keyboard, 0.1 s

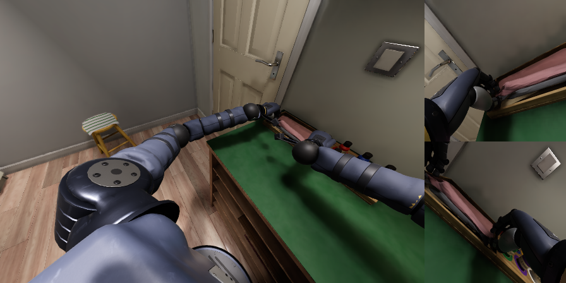R 425 441 401, 46 85 27, 61 -52 60, 12, tips 15 34 124, 21 60 125, 4 62 125, -12 62 122, -28 63 109. L 321 442 592, 45 85 27, -65 52 -56, 11, tips 15 -34 124, 21 -61 125, 4 -61 125, -12 -61 122, -28 -61 109. Base. Camera 488, 0 72 70, 100 0 0

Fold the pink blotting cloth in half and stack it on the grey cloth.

R> a7 r8 s4 z2 L> a7 r9 s5 z3 thumb 1 -2 0
